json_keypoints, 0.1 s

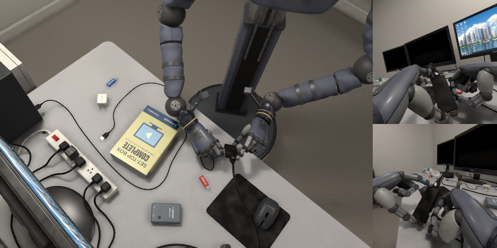R 425 -99 41, 7 73 -68, 89 27 38, 0, tips 18 34 107, 19 54 108, 7 44 67, -10 42 59, -21 41 54. L 428 -55 71, 60 -52 -61, -74 -6 -67, 61, tips 14 5 124, 15 -97 125, 7 -45 63, -10 -43 56, -22 -42 51. Base. Camera 880 -230 1028, -48 0 -88, -14 99 7
{"right": {"points": [417.2, -186.8, 122.8, 416.5, -101.7, 37.6, 434.3, -96.3, 45.2], "thumb": [17.9, 34.0, 106.8], "index": [18.7, 54.3, 108.3], "middle": [6.8, 44.1, 66.6], "ring": [-10.1, 41.9, 59.5], "little": [-21.2, 40.7, 54.0]}, "left": {"points": [356.5, 7.9, 144.0, 398.6, -57.5, 44.1, 458.2, -52.4, 98.6], "thumb": [14.0, 4.8, 124.3], "index": [14.6, -97.0, 124.9], "middle": [6.6, -45.3, 62.8], "ring": [-9.9, -42.8, 55.8], "little": [-22.0, -41.9, 50.9]}, "base": [0.0, 0.0, 0.000]}

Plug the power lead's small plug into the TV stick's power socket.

{"right": {"points": [416.5, -189.0, 123.4, 416.4, -104.7, 37.4, 434.5, -99.4, 45.0], "thumb": [18.9, 40.1, 103.7], "index": [19.2, 50.0, 106.1], "middle": [6.8, 44.1, 64.6], "ring": [-10.2, 41.9, 58.3], "little": [-21.2, 41.7, 52.1]}, "left": {"points": [356.3, 7.3, 143.9, 404.3, -57.6, 49.2, 452.6, -53.4, 93.6], "thumb": [17.0, -28.2, 125.2], "index": [16.8, -65.2, 125.0], "middle": [6.6, -45.4, 62.8], "ring": [-10.0, -43.0, 55.5], "little": [-21.6, -42.0, 51.1]}}
